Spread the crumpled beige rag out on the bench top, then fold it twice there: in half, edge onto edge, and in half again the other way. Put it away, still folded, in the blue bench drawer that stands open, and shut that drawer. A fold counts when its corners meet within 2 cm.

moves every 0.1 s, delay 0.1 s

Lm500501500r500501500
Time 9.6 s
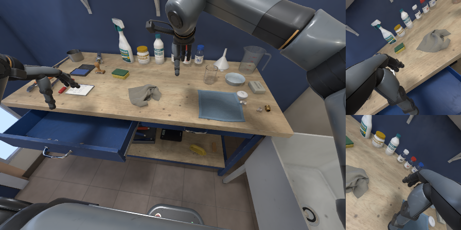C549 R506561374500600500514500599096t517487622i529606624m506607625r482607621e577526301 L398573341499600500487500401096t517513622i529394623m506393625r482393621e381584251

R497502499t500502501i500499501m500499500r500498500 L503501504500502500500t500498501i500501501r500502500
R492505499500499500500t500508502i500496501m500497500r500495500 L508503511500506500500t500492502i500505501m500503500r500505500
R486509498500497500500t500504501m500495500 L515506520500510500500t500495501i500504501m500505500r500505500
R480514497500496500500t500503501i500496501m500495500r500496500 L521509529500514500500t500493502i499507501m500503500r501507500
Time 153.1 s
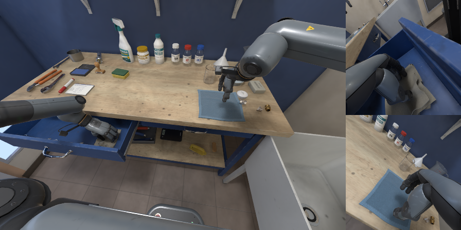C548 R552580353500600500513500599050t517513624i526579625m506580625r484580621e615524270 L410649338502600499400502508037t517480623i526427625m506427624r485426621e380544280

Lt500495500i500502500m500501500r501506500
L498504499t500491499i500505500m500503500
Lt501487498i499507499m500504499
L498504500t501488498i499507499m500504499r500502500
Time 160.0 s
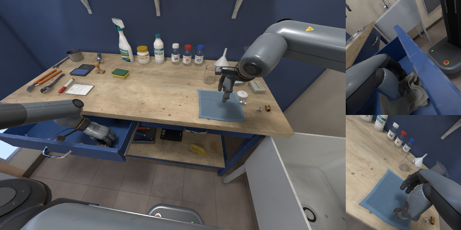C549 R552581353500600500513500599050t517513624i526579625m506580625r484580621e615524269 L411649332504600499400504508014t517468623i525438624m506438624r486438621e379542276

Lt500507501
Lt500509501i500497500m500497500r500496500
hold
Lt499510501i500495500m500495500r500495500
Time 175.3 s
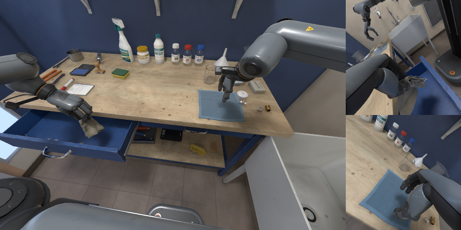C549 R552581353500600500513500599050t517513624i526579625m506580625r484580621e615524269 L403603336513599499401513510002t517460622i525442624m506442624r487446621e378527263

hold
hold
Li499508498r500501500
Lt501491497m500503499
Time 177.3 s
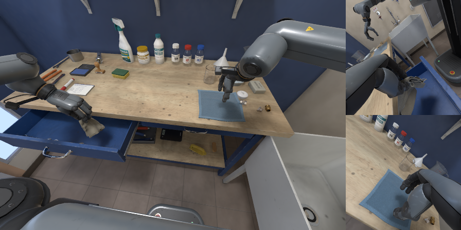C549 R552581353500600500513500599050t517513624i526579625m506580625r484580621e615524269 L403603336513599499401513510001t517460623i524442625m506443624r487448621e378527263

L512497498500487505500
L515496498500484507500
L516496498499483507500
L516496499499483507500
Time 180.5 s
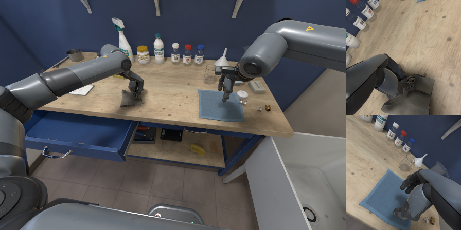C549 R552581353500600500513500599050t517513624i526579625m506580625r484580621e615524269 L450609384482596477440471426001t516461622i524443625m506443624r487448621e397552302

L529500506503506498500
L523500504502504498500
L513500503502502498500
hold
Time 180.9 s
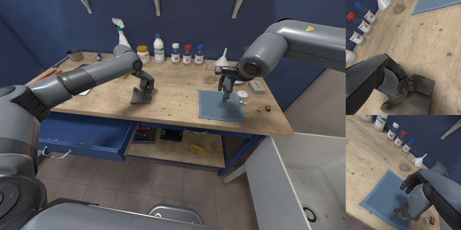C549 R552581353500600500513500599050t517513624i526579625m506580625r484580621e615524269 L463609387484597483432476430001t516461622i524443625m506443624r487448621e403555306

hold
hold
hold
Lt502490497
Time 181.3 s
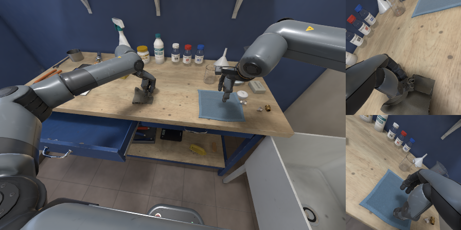C549 R552581353500600500513500599050t517513624i526579625m506580625r484580621e615524269 L464609388484597484432478430001t516461622i524443625m506443624r487448621e404555307

Lt502497499i500502499m500499500r500495501
Lt501508501i501493500m500492500r499491500
Lt501515501i501487500m500488500r499487500
Lt501517501i501487500m500489500
Lt500511500r499489500
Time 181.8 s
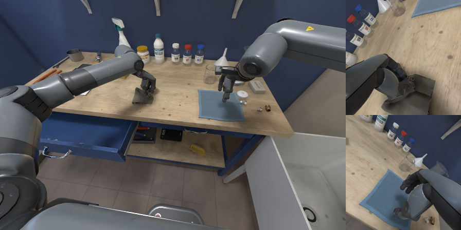C549 R552581353500600500513500599050t517513624i526579625m506580625r484580621e615524269 L464609388484597484432478430013t517466623i525438624m506437624r486440621e403555307

Lt500504500i500497500
hold
L500498500r500499500
L500490500
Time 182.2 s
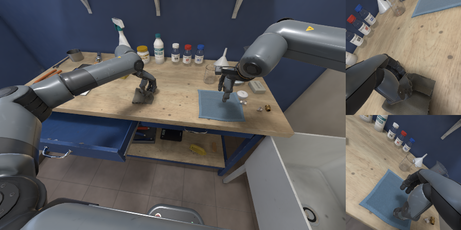C549 R552581353500600500513500599050t517513624i526579625m506580625r484580621e615524269 L464609388484597484432478430031t517477623i526430624m506430625r485430621e403555307

L499482500
L496477499501500499500
L493477498502500498500e491488494
L491480498502500498500
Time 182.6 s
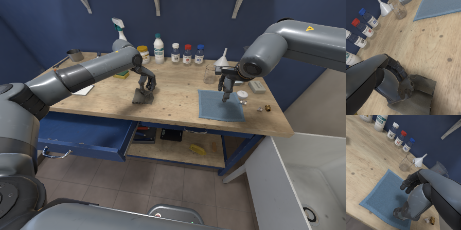C549 R552581353500600500513500599050t517513624i526579625m506580625r484580621e615524269 L463602388485598485432479430030t517477623i526430625m506430625r485430621e402553306

L491485498502500498500
L495493499
L499498500
hold
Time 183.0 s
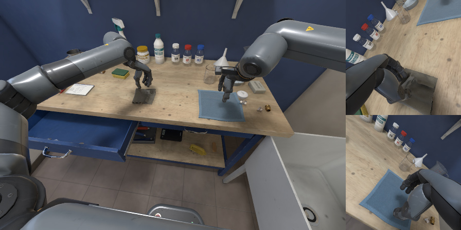C549 R552581353500600500513500599050t517513624i526579625m506580625r484580621e615524269 L460596387487598488431482430030t517477623i526430625m506430625r485430621e399549304

hold
hold
L499500498500500499500
L494504495503501496500i500501500
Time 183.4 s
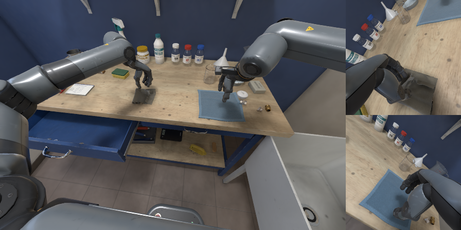C549 R552581353500600500513500599050t517513624i526579625m506580625r484580621e615524269 L460596387488598487431482430030t517477623i526430624m506430625r485430621e399549304

L489510491506501493500t500499500m500501500r500501500
L483516486509501490500t500496500
L481519483510501489500t500499500
L486521488507501493500
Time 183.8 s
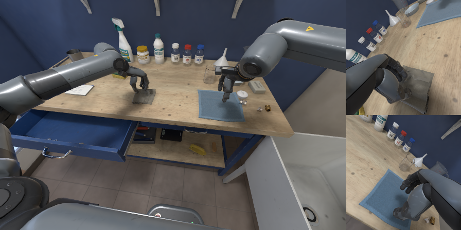C549 R552581353500600500513500599050t517513624i526579625m506580625r484580621e615524269 L455601383498600498429498430028t517475623i526431624m506431625r485431621e391550296

L495520495503501497500
L500513499
hold
L500500500
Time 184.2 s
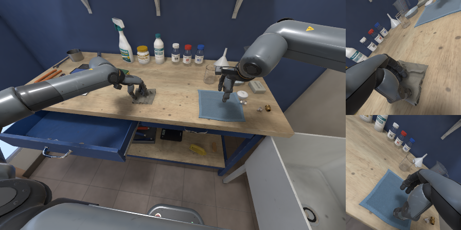C549 R552581353500600500513500599050t517513624i526579625m506580625r484580621e615524269 L453608381503600503428504431028t517475623i526431624m506431625r485431621e386552289

hold
hold
hold
L500501500
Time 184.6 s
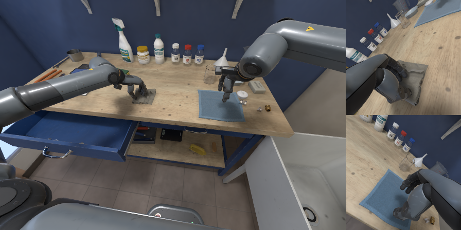C549 R552581353500600500513500599050t517513624i526579625m506580625r484580621e615524269 L453608381503600503428504431028t517475623i526431624m506431625r485431621e386552289

L500503500
L500504500
L500504500
L500505500
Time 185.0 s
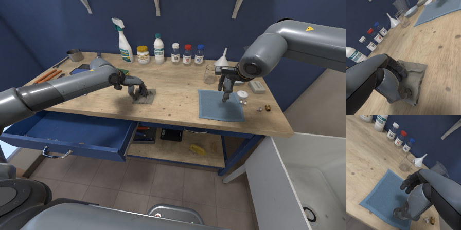C549 R552581353500600500513500599050t517513624i526579625m506580625r484580621e615524269 L453609381503600503428504431028t517475623i526431624m506431625r485431621e386553289

L500505500
L500504500
L500504500
L501503500t500503500i500498500m500497500r500497500
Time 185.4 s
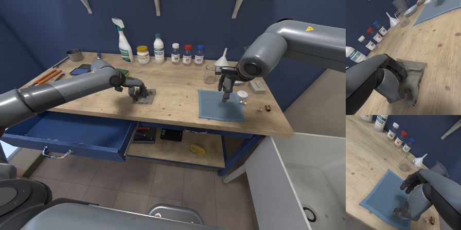C549 R552581353500600500513500599050t517513624i526579625m506580625r484580621e615524269 L453611381503600503428504431028t517475623i526431624m506431625r485431621e387553289

L502503502
L503504503t500506500i500496500m500495500r500495500
L502504503t500505500
L502503502t500507500i500495500m500495500r500495500
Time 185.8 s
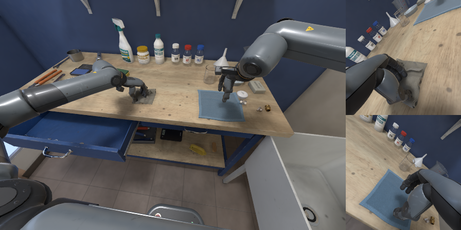C549 R552581353500600500513500599050t517513624i526579625m506580625r484580621e615524270 L454611382503600503428504431036t517480623i526428625m506427625r485427621e387554290

L502503502
L502503502t500507500i500495500m500495500r500495500
L502503502t500507500
L502504502t500508500i500495500m500495500r500495500
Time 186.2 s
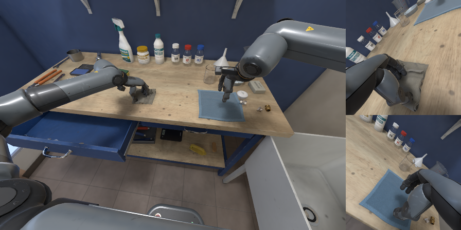C549 R552581353500600500513500599050t517513624i526579625m506580625r484580621e615524269 L455611383503600503428504431046t517485623i526423625m506422625r485422621e388555291

L502503502t500507500
L501503502t500508500i500495500m500495500r500495500
L501504502t501507500i500496500
L501504501t501508500i500495500m500495500r500495500
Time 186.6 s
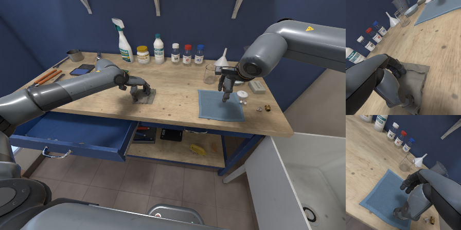C549 R552581353500600500513500599050t517513624i526579625m506580625r484580621e615524269 L456611384503600503428504431058t517492623i527418625m506417625r484417621e389555292

L501503501t500507500
L501503501t500508500i500495500m500496500r500496500
L501504502t500507500m500496500r500496500
L501504502t500508500i501495500m500495500r500495500
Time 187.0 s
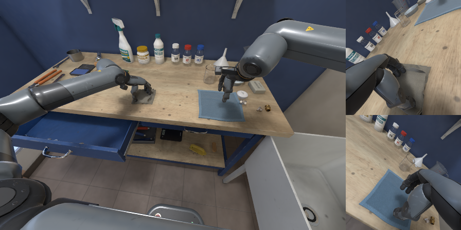C549 R552581353500600500513500599050t517513624i526579625m506580625r484580621e615524269 L457611385503600502428504431070t517499623i527412625m506412625r484412621e390556294

L501503501i500496500m500496500
L501503501t501507499i501495500m500495500r500495500
L501503502m500496500
L502503502t501506499i501495500m500494500r500495500
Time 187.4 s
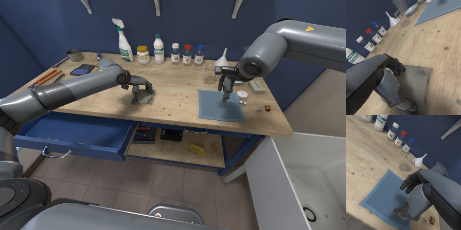C549 R552581353500600500513500599050t517513624i526579625m506580625r484580621e615524269 L458611386503600502428504431080t517504623i528408625m506407625r483407621e390556294

L502503502m500496500
L502503502t500506499i501494500m500494500r500495500
L502503502i500495500m500495500r500496500
L502503502t500505499i501493500m500493500r500495500
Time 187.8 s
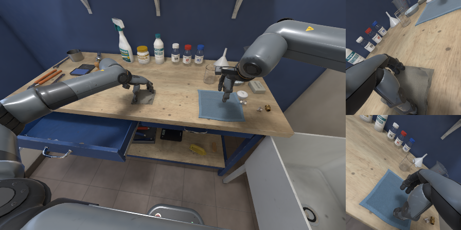C549 R552581353500600500513500599050t517513624i526579625m506580625r484580621e615524269 L459612387503600502428504431091t517509622i528402625m506402625r483402621e391557295

Li501495499m500493500r500496500
L501503501t501503499i501495499m500491500r500496500
L502503502m500491499r500496500
L502503502t501501499i500499500m500491499
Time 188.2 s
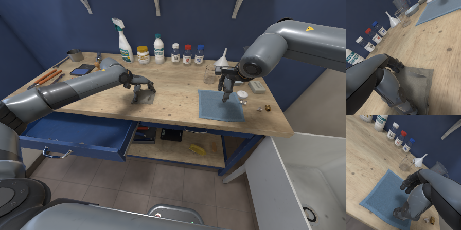C549 R552581353500600500513500599050t517513624i526579625m506580625r484580621e615524269 L459612387503600502428504430096t517512622i529395624m506397625r482397621e392557296

L501503501i500501501
Lt500497500
Lt500495501m500503500
Lt500493502m500505500
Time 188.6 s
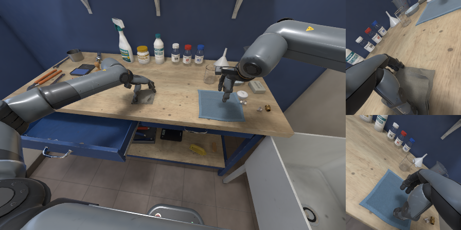C549 R552581353500600500513500599050t517513624i526579625m506580625r484580621e615524269 L460612388503600502428504430096t518513621i529396624m506390624r482395621e392558296

Lt500493502
hold
hold
Lt500496501
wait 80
L500491500t500493502i500503501m500504501r500503500
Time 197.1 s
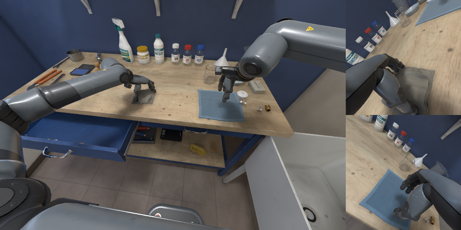C549 R552581353500600500513500599050t517513624i526579625m506580625r484580621e615524269 L460612388503600502428503430096t517510622i529395624m506394624r482395621e393557296

L500481500501502499500t500488504i499506501
L499479499501507499500t500486502i499511501m500509500r501508500
L498484497500513500500t500488500i499513500m500511500r501511500
L497491495500516500500t500494499i499511500m500511500r501512500
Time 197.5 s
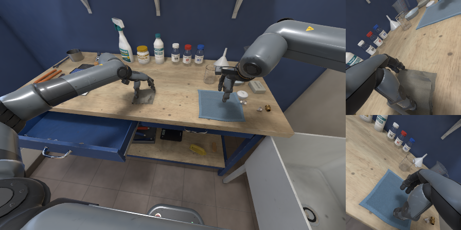C549 R552581353500600500513500599050t517513624i526579625m506580625r484580621e615524269 L460606387503600503425504434084t517500625i528402625m506399625r483399621e392555296

L496497494500517499500t500496499i499511500m500512500r501511500
L495500493500517499500t500492499i499512500m500512500r501512500
L495500493500517500500t500489500i499511500m500512500r501512500
L496500493500516500500t500489500i499511500m500512500r501512500
